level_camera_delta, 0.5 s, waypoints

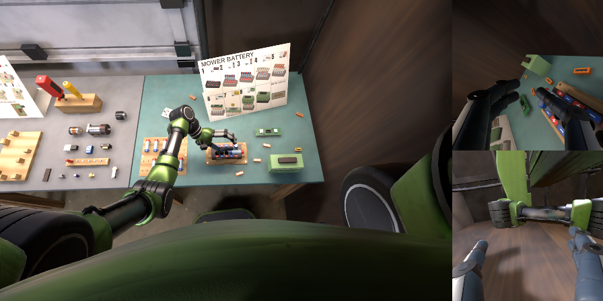R 229 519 -61, 3 -99 -13, 9 13 -99, 126, tips 0 -75 146, 12 74 147, -12 74 147. L 22 802 349, 96 24 -17, -29 85 -43, 25, tips 0 22 146, 12 -20 147, -12 -21 147. Base. Head -7 68. Camera 1794, 0 93 37, 100 0 0

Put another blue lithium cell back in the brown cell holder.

R500500500500500500500t500500500i500500500m500500500 L503504497558560529501t500499500i500499500m500500500 B500500500 E500500
